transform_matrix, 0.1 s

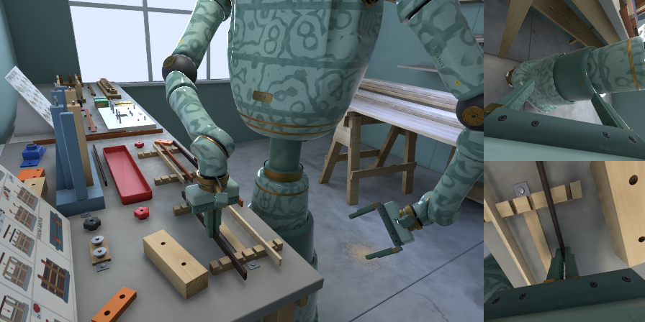R 356 35 830, 0 0 -100, 94 -35 0, 5. L -7 276 738, 30 -72 -62, -45 -68 58, 110. Base. Camera 768 444 1258, -72 -58 -39, -64 77 4
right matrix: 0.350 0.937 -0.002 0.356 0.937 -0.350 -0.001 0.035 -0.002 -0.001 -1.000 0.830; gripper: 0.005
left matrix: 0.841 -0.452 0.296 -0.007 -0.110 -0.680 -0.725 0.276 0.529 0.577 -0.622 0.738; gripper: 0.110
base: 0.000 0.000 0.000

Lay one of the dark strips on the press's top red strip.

right matrix: 0.350 0.937 -0.001 0.356 0.937 -0.350 0.000 0.035 0.000 -0.001 -1.000 0.832; gripper: 0.000
left matrix: 0.841 -0.452 0.297 -0.007 -0.110 -0.680 -0.725 0.276 0.529 0.577 -0.622 0.739
